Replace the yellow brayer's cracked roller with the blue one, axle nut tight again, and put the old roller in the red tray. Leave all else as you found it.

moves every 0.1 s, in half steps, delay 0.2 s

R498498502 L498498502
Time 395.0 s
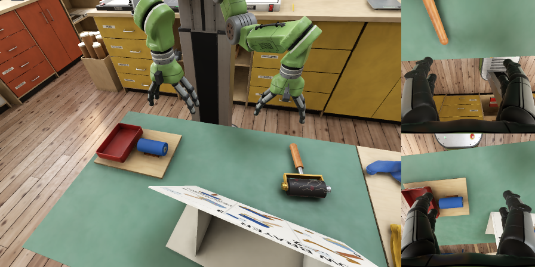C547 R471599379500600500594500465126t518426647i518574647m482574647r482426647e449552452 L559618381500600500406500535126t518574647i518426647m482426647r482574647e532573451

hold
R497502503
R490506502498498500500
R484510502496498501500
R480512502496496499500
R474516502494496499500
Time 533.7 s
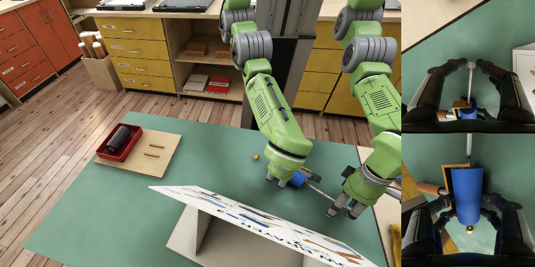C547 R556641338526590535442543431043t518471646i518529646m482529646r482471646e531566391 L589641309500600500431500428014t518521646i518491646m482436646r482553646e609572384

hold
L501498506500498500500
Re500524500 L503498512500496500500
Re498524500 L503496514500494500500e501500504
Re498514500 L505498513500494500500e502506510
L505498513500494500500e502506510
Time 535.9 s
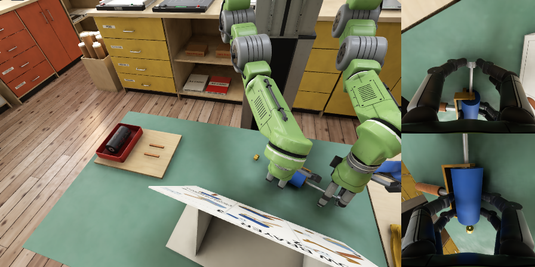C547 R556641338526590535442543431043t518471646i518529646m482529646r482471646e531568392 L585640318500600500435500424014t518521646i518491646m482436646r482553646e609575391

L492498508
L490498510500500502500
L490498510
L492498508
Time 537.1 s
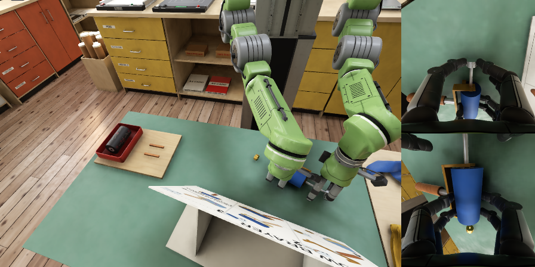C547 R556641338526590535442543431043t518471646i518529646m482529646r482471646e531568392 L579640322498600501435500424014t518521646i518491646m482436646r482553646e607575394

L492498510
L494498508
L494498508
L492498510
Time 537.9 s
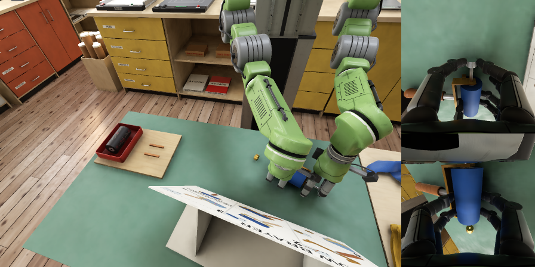C547 R556641338526590535442543431043t518471646i518529646m482529646r482471646e531568392 L576640325498600502436500424014t518521646i518491646m482436646r482553646e607576395

L492498510
L492498510
L492498508
L492500508
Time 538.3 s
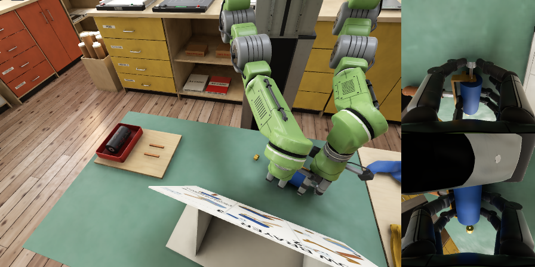C547 R556641338526590535442543431043t518471646i518529646m482529646r482471646e531568392 L574640326498600502435500424014t518521646i518491646m482436646r482553646e606576396

L492498510
L492498510
L492498508
L492498508
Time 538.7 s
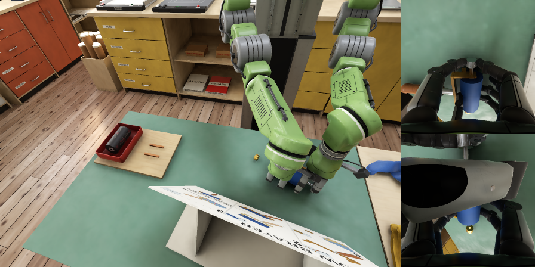C547 R556641338526590535442543431043t518471646i518529646m482529646r482471646e531568392 L572640328498600502435500424014t518521646i518491646m482436646r482553646e606576397

L492498508
L492498508
L492498510
L492498510502500502500
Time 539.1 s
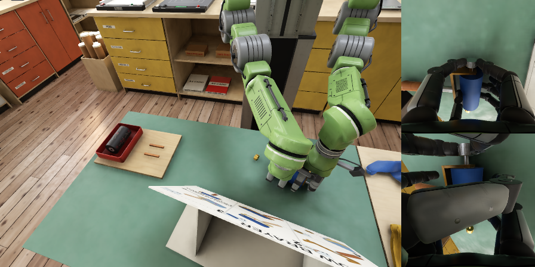C547 R556641338526590535442543431043t518471646i518529646m482529646r482471646e531568392 L570640329498600502435500424014t518521646i518491646m482436646r482553646e605576398

L492498508
L492498508500500502500
L492498508
L495498507
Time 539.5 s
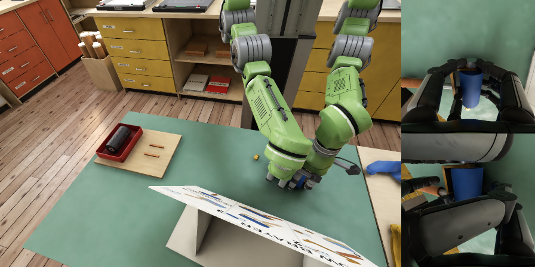C547 R556641338526590535442543431043t518471646i518529646m482529646r482471646e531568392 L569640331497600503436500424014t518521646i518491646m482436646r482553646e605577398

hold
hold
Rt500525492i501465486m501466487r501534487 Lt500496499i500516493m500503500r500497500
Rt500510498i500486497m500486497r500514497 Lt500502501i500500501m500506500r500494500
Rt500499500i500500501m500500501r500500501
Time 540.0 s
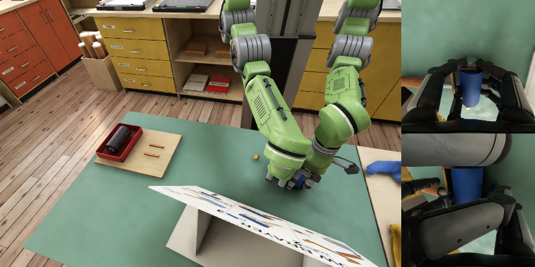C547 R556641338526590534443543431043t518471646i518529646m482529646r482471646e531568392 L568640331496600503436500423015t519522646i518491646m482437646r482552646e605577399

Rt500499500i500501500m500501500r500499500 Lm500506500r500494500
Rt500498500i500501500m500501500r500499500 Li500501499m500506500r500494500
Ri500501499m500502499r500499499 Lm500506500r500494500
Rt500498500i500502500m500502500r500498500 Lm500506500r500494500
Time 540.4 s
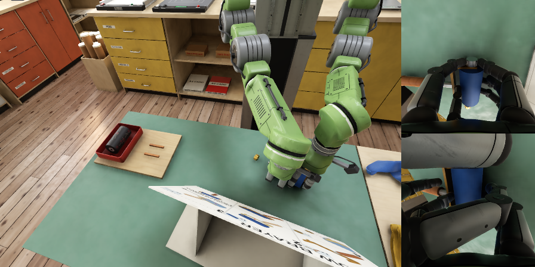C547 R556640338526590534442543430048t518468646i518532647m482532647r482468647e531568392 L568640331496600503436500423019t519524647i518489648m482444646r482545646e605577398

Lm500506501r500495501
Ri500501500m500501500 Lm500506501r500495501
Lm500506501r500495501
Lm500505500r500495500
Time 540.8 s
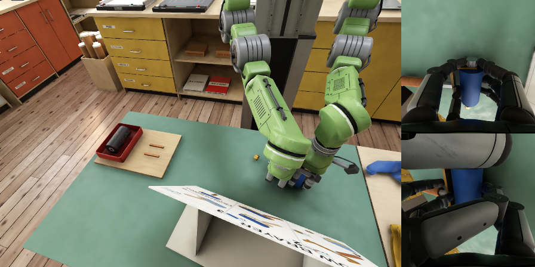C547 R556641338527590534443543430050t518467646i518533646m482533646r482467647e531568392 L568640331496600503436500423019t519524647i518489647m482451647r482539647e605577398

R496490501 Lr500499500
R491480498502500500500 Lm500504500
R482472500500500498500i500501500m500501500r500499500 Lm500505500
R471470507 L499500504497500497500
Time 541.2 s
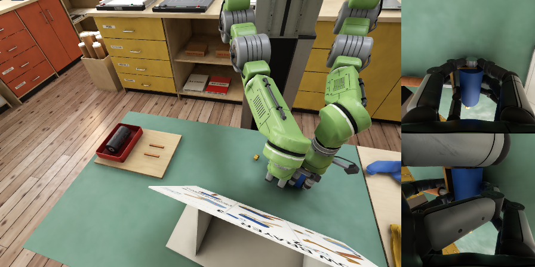C547 R555639337527590534443543431051t518466646i518533646m482533646r482467647e530567392 L568640331496600503436500423019t519524647i518489647m482456647r482538647e605577398

R460478521e482500518 Li500501500m500505500
R452486533500500500500t501499500i500501500m500501500r500499500e480512531 Lt500495498i500507497m500506499r500493498
R456494543492502508500 L500500502500500498500t500489497i500514494m500513498r500484497
R463498545483502516500 Lt500484495i500520490m500521497r500477495
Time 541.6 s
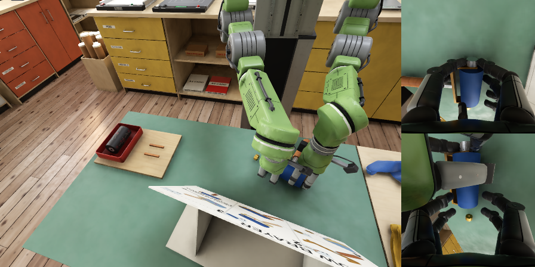C547 R547634341528590533443543430052t518466646i518534646m482534646r482466647e527568397 L568640331497600502436500423018t519524647i518490647m482459647r482538647e605576399

R470500548480504519500 L500500502498500498500t500488496i500518492m500517498r500482497
R476500546476504522500 L501500504498500498500t500491497i500515493m500513498r500486498
R478500548475504524500 L501500504498500498500r500487498
R479500546477504524500 L500500502t500490497i500517492m500515498r500484497
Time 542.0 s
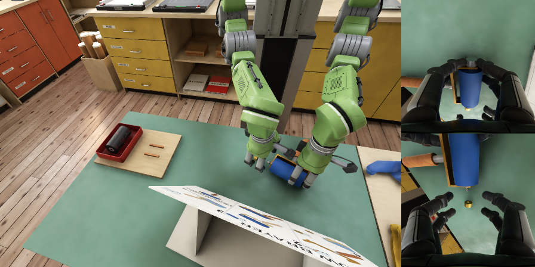C547 R539634350516597517436523427053t519465646i518534646m482535646r482466647e526574417 L568640331499600501436500423015t519522646i518490646m482460647r482535646e605576399

R482500537480504519500 L500500502500500498500t500488496i500518491m500517497r500482496
R485500526485504514500 Lt500489496i500516492m500515498r500484497
R491500514492502508500 Lt500491497i500514494m500513499r500486498
R497500507
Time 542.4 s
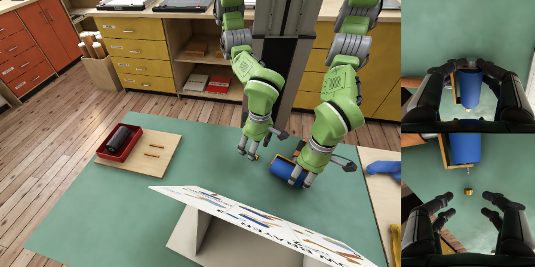C547 R535634357502600501432502427053t519465646i518534646m482535646r482465647e526579433 L568640331500600500436500423015t519522646i518491646m482460646r482536646e605576399

R499500504500500502500 L502500500
Lt500490497i500516493m500514499r500485498
L500500502498500498500t500489497i500518492m500517498r500483497
L500500502t500487496i500520490m500519497r500481496
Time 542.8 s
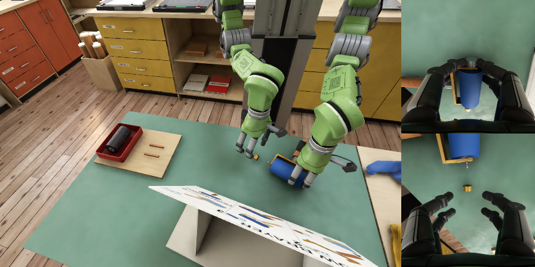C547 R534634358500600500432500427053t519465646i518534646m482535646r482465647e526580435 L568640331500600501436500423016t519522646i518490647m482460647r482536646e605576399

Lm500520497r500480496
Lt500487495
Lt500488496i500518491m500517498r500482497
Lt500487495i500520490m500519497r500480496
R502500502
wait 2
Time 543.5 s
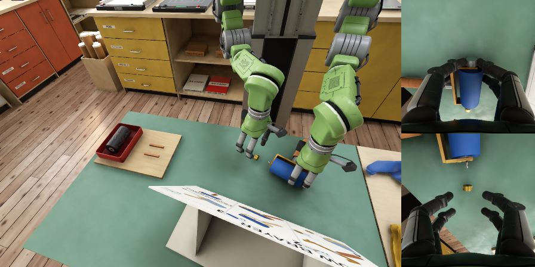C547 R534634358500600500432500427053t519465646i518534646m482535646r482465647e526580435 L568640331500600500436500423015t519522646i518491646m482460646r482536646e605576399

hold
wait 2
L493500504500508500500
L487500505500516500500
L489500505500512500500t500488496i500519490m500517497r500482496
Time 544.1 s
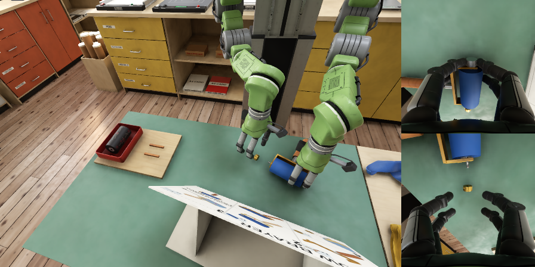C547 R535634358500600500432500427053t519465646i518534646m482535646r482465647e526580435 L568640331500600500435500424015t519522646i518491646m482460646r482536646e604576399

Lt500490497i500517492m500515498r500484497
Lt500491497i500516492m500514498r500485497
Lt500489496i500518491m500516498r500483497
Lt500490497i500516493m500514499r500485498
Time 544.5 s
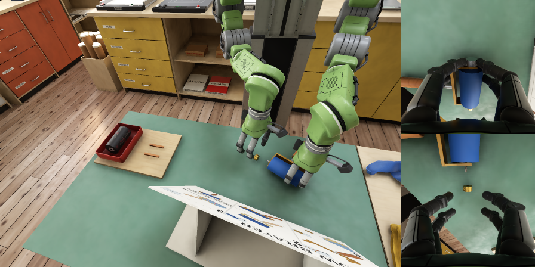C547 R535634358500600500432500427053t519465646i518534646m482535646r482465647e526580435 L566640332500600500430500428015t519522646i518491646m482460646r482536646e604576399

Lt500489496i500517491m500516498r500483497
Lt500487496i500519490m500518497r500480496
Li500520490m500519497r500479496
Rt500502500i500498500m500498500r500503500 Lt500490497i500515493m500514499r500485498
R500506502t500508500i500492500m500492500r500508500
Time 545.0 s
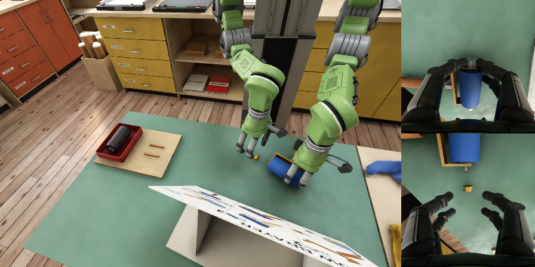C547 R535634358500600500432500427053t519465646i518534646m482535646r482465647e526580435 L566640332500600500430500428015t519522646i518491646m482460646r482536646e604576399

R500516502t500501500i500498500m500498500r500502500 Lt500489496i500517492m500516498r500483497
R500524500500502500500t500505500i500491499m500491499r500509499 Lt500487495i500519490m500518497r500480496
R500528500i500497500m500497500r500503500 Lt500486495i500520490m500519497r500479495
R500524502500502500500t500504500i500496500m500496500r500505500 Lt500489497i500517492m500516498r500482497
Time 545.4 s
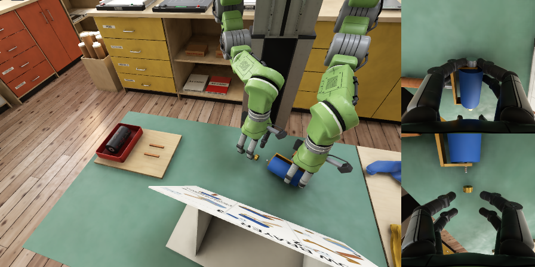C547 R535637358500600500431500427045t519469646i518530646m482530646r482470647e526581434 L566640332500600500430500428015t519522646i518491646m482460646r482536647e604576399

R500518502t500504501i500497501m500497501r500503501 Lt500487496i500519490m500518497r500480496
R500516502t500501500i500498500m500498500r500503500 Li500520490m500519497r500479496
R500516502t500507498i500490497m500489497r500511497 Lt500486495
R500514502t500502499i500498499m500498499r500503499 Lt500491497i500514494m500512499r500486498
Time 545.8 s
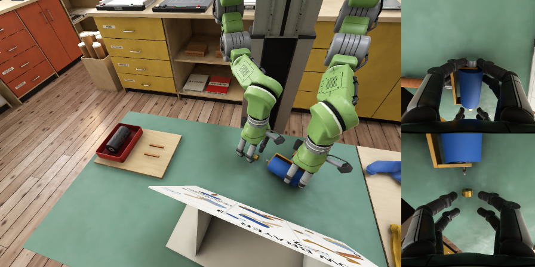C547 R535642358500600500431500428035t519474647i518525647m482525647r482475647e526583434 L566640332500600500430500428015t519522646i518491646m482460646r482536646e604576399

R500510502t500507499i500492498m500492498r500508498
Rt500499502i500504502m500504502r500495502 Lt500489496i500516492m500515498r500484497
Rt500498501 Lt500490496m500514498
Lt500489496i500517491m500516497r500482496
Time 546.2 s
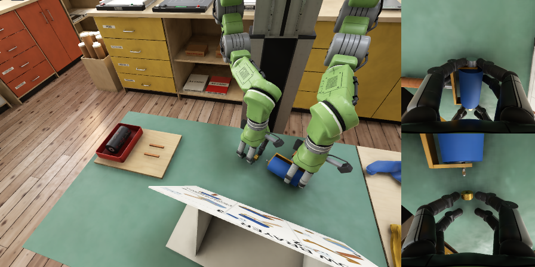C547 R535645358500600500431500428024t519479646i518519645m482519645r482482645e526584435 L566640332500600500430500428015t519522646i518491646m482460647r482536647e604576399

Rr500497500 Lt500490497i500515493m500514498r500485497
Lt500488497i500517492m500516498r500482497
Rt500503500i500497500m500497500r500504500 Lt500489496i500516492m500514498r500483497
R500500502500504500500t500508500i500492500m500495500r500507500 Lt500491497i500514494m500512499r500486498
R500500502500506500500t500510500i500490500m500495500r500510500
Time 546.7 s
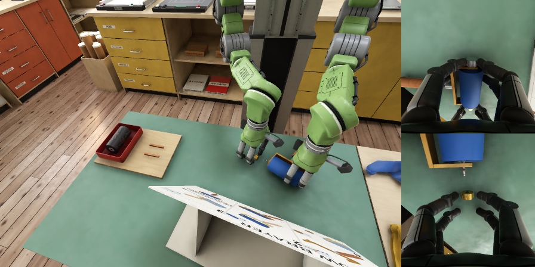C547 R535645358500600500431500428032t519476646i518524647m482524647r482476647e526584435 L566640332500600500430500428015t519522646i518491646m482460646r482536646e604576399

Rt500505500i500495500m500495500r500505500
Rt500504500i500495500m500495500r500505500
Rt499500500i500500499m500495500
Rt500506498i500491497m500493497r500508497
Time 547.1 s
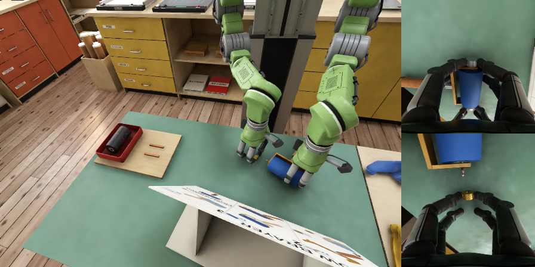C547 R535645358500600500429500430018t519483647i518517647m482518647r482484647e526583435 L566640332500600500430500428016t519523646i518491646m482460646r482536646e604576399

Rt500511495i500483493m500487494r500514493
R502498502t500516493i500477490m500482491r500519490 Lt500489497i500516492m500515498r500483497
R502494502r500514493 Lt500488496i500518491m500517497r500481496
R500488500m500489495r500511495 Lt500491497i500514493m500513498r500486497
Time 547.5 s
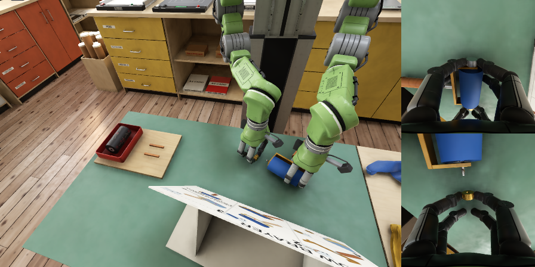C547 R535645358500600500429500430016t519485646i518516646m482508643r482494643e526583435 L566640332500600500430500428016t519523646i518491646m482460646r482536646e604576399

R502484500t500515494
R505482497 Lm500512499r500486498
R514486491500498500500
R521492485500496500500
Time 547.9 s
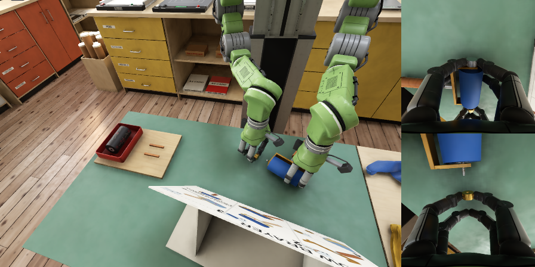C547 R535642358500600500429500430015t518485646i518516646m482507643r482496642e526582434 L566640332500600500430500428016t519523646i518491646m482460646r482536646e604576399

R519496485500494500500
R514498489
R509498494i500479491m500490496r500510496
hold
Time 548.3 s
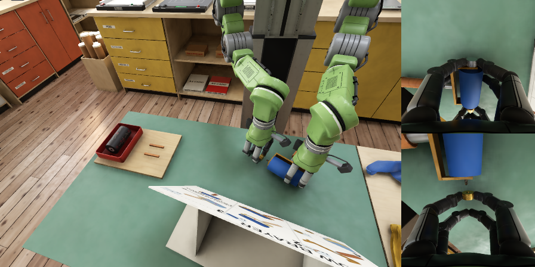C547 R539641355500600501431500428015t518485646i518516646m482507643r482496642e527581431 L566640332500600500430500428016t519523646i518491646m482460646r482536646e604576399

hold
hold
Rt500513495i499481492m500492496r500508496
Ri499481493r500507497
Rt500512495i499482493m500493497
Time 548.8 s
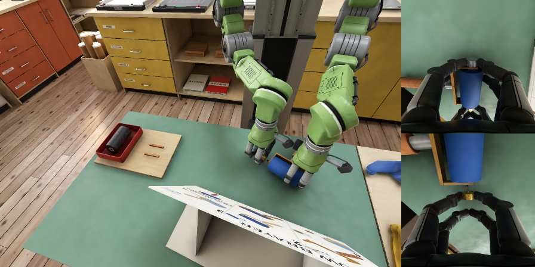C547 R539641354500600500431500428015t518485646i518516646m482507643r482496643e528581430 L566640332500600500430500428016t519523646i518491646m482460646r482536646e604576399

Ri499483493r500506497 Lt500490497i500515493m500514498r500484497
Rt500511495i499483493m500494497 Li500514494m500512499r500485498
Rt500511496i499484494m500495498r500505498
Ri499484494 Lt500489496i500516492m500515498r500483497
Ri499484494 Lt500491497i500514494m500513499r500485498
Ri499484494 Lt500489496i500516492m500515498r500483497
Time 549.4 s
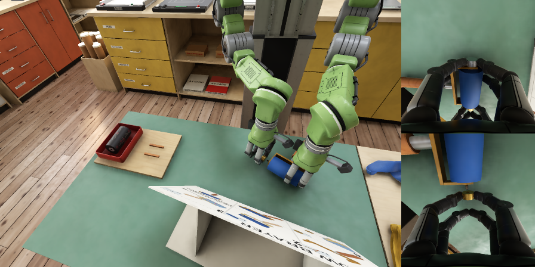C547 R539641354500600500431500428015t518485646i518516646m482508643r482496643e528581430 L566640332500600500430500428016t519522646i518491646m482460646r482536646e604576399

Rt500510496i499485494m500496498r500504498 Lt500488496i500518491m500517497r500481496
Ri499486495r500503498 Li500517492m500516498r500482497
Ri499486495m500497498 Li500518491m500517498r500481496
R504500499498498500500i499486495 Lt500486495i500520490m500519497r500479495
R505500495i499485494m500496498r500504498
R507500494500498500500t500511496i499484494m500495498r500505498 Lr500479496
R509498494t500512495i499483493m500494497
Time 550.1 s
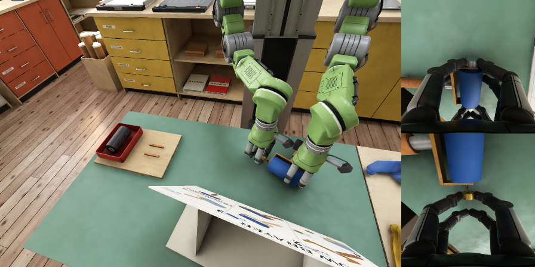C547 R540641354500600500432500427015t518485647i518516647m482508643r482495643e528582430 L566640332500600500430500428015t519522646i518491646m482460646r482536646e604576399

R507498494i499483493
R507498494i499483494m500494498
R509498496i499484494
R507496496i499484494 L498500502500502500500
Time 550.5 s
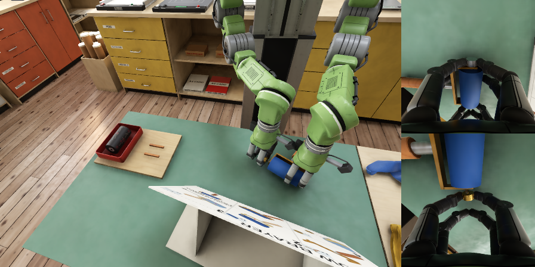C547 R541641352500600501432500427015t518485647i518516647m482508643r482495643e528581428 L566640331500600500430500428015t519522646i518491646m482460646r482536646e604576399

R503498497t500511496i499484494
Ri499485494m500495498
R500500498507500494500i498485494m500496498r500504498
R498500498517500484500t500510496i498486495
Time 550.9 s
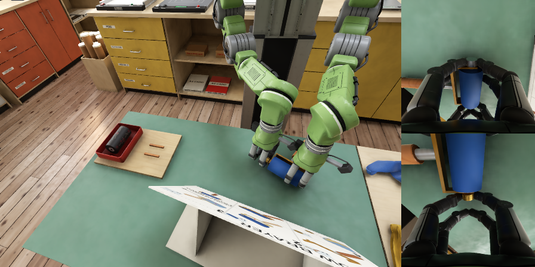C547 R542641351500600500432500427015t518485647i518516647m482508643r482495643e529581427 L566640331500600500430500429015t519522646i518491646m482461646r482536646e604576399

R497500497522500479500i498487495m500497499r500503499
R497500497525500476500i498487495
R495502497529500473500i498487496
R495502497531500473500i498487495m500496498
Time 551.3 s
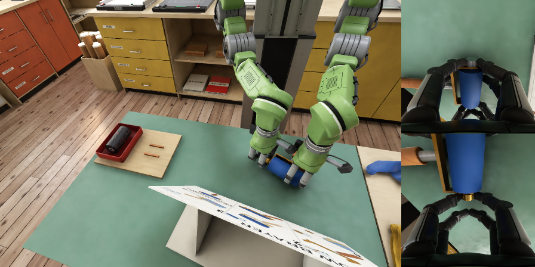C547 R542641351512599513433517428015t518484647i518515646m482508643r482495643e527577419 L566640331500600500430500428015t519522646i518491646m482461646r482536646e604576399

R497502497532500470500i498487495r500504498
R497502497536502467500i498488495e475474415
R497502497536502467500t500512495i498487495m500495498
R498502498530500471500i498487495r500505498
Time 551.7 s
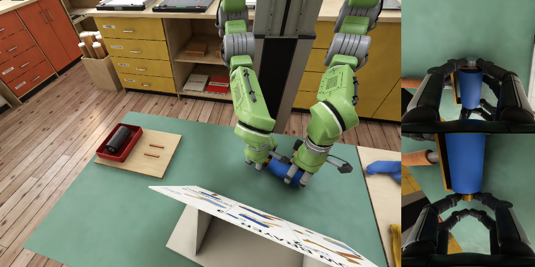C547 R542641351532588535440547435015t518484647i518515646m482508643r482495643e523571403 L566640331500600500430500429015t519522646i518491646m482461646r482536646e604576399

R498500498522500479500t501513494i498486495m500494497r500506497
R498500500513500487500t501514494i498485495
Ri498485494m500493497r500507497e495524489
Rt500515494i498483493m500492496r500508496e500526502
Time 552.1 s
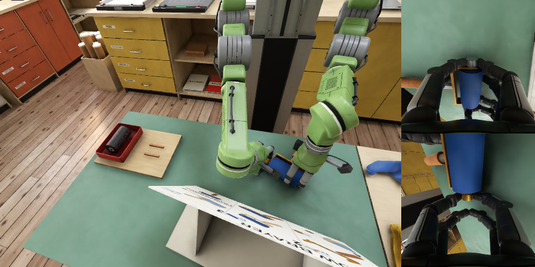C547 R542642351548571552451570448015t519484647i518515646m482508643r482495643e518567389 L566640331500600500430500429015t519522646i518491646m482460646r482536646e604577399

R500498502500502500500i498483493
Ri498483493
R500498502500500500500i498483494
Rt500512495i498485494m500493497r500506497
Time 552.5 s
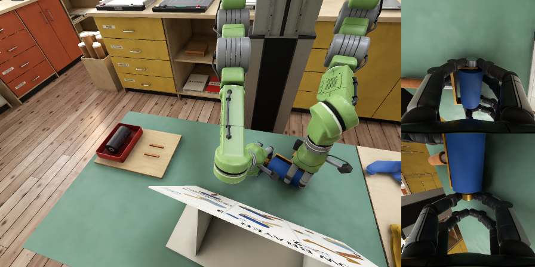C547 R541642351549569553453572449015t519484647i518515646m482507643r482496643e518567389 L566640331500600500430500429015t519522646i518491646m482461646r482536646e604577399

R500498500498498498500t500506498i499493498m500497499r500503499 L501500504
R500498498495494495500t500499500i500499500m500501500r500499500
R500496500483494508500t500499500i500501500
R503494503467496526500t500499500i500502500m500502500r500498500
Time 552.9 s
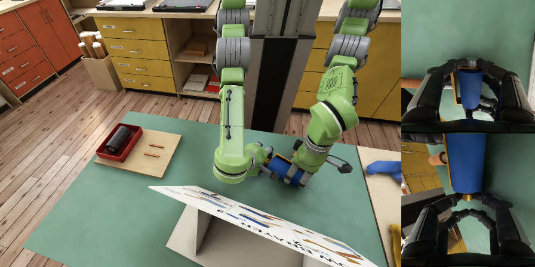C547 R541642351549570553455572447017t519483647i518516647m482508643r482495643e518568389 L566640331500600500430500429015t519522646i518491646m482461646r482536646e604577399

R506494509459498536500t500499500i500503500m500502500r500498500
R507494511458500540500t500497499i500504500m500504500r500496500
R509496512449500548500t500496499i500504500m500507502r500490502
R511498512439500559500m500508503r500488503
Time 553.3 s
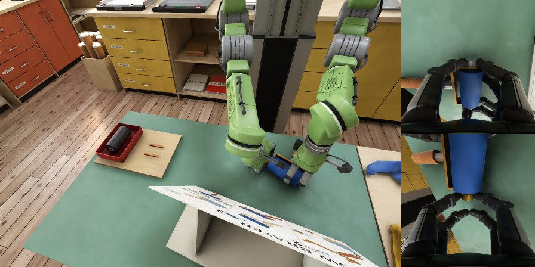C547 R542641351529591531442542430022t519480647i518518647m482511643r482493643e524574408 L566640332500600500430500429015t519522646i518491646m482461646r482536646e604577399

R511500512430500565500t500499500m500508503r500490503
R509502512425500570500t500501500r500493502
R509504514422500573500
R509506512422498573500m500502500
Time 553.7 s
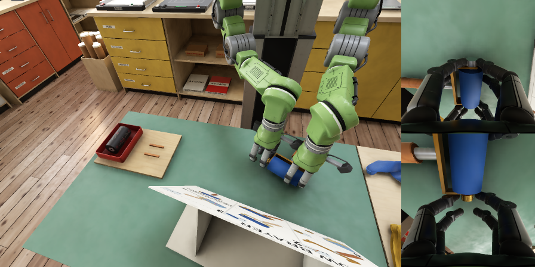C547 R542641351482597482437475426027t519478646i518521647m482519646r482481646e529585436 L566640332500600500430500429015t519522646i518491646m482461646r482536646e604577399

R508504506444498551500
R505502503474498522500 Lt499489497i501518492m501516498r501482497
Lt499487496i501520490m501518497r501479496
Li501520490m501519497r501479496
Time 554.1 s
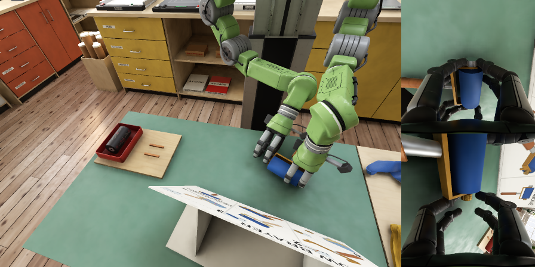C547 R543640352451570448456429445027t519479646i518521647m482521646r482479646e528591446 L566640332500600500430500429015t519522646i518491646m482460646r482536646e604577399

Li501520490m501519497r501479496
Li501520490m501519497r501479496
hold
R500502502
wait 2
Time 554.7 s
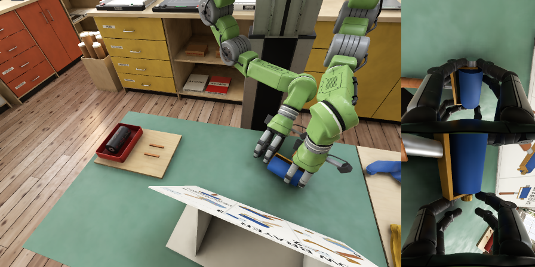C547 R543641352451570448456429445027t519479646i518521647m482521646r482479646e527592446 L566640332500600500430500429015t518522646i518491646m482460646r482536646e604577399

hold
Ri500499500m500499500r500501500
Rt500504500i500495500m500496500r500505500
hold
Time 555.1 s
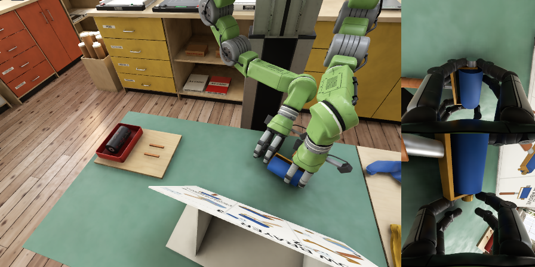C547 R543641352451570448456429445027t519479646i518521647m482521646r482479646e527592446 L566640332500600500430500429015t518522646i518491646m482460646r482536646e604577399

Rt500504500i500495500m500496500r500505500
Rt500504500i500495500m500495500r500504500
R498498502505500495500t500502499i500496498m500497499r500503499
R496496499532500470500t500506498i500490496m500492497r500508497
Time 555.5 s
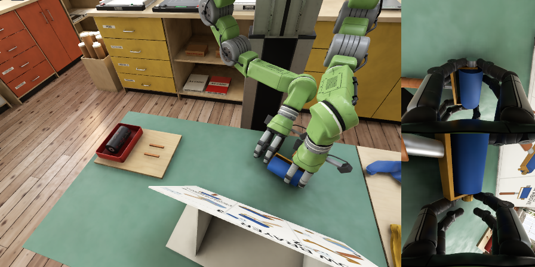C547 R543641352451570448456429445019t519482647i518517647m482517646r482484646e527592446 L566640332500600500430500429015t518522646i518491646m482460646r482536646e604577399

R492494494561502443500t500510496i500485494m500488495r500513495
R492494490576500430500t500511496i500483493m500487495r500513494 Lt500489496i500517492m500515498r500483497
R491494488578500429500t500512495i500483493m500489495r500511495 Lt500491497i500514494m500512499r500486498
R493494487571500433500t500512495i500483493
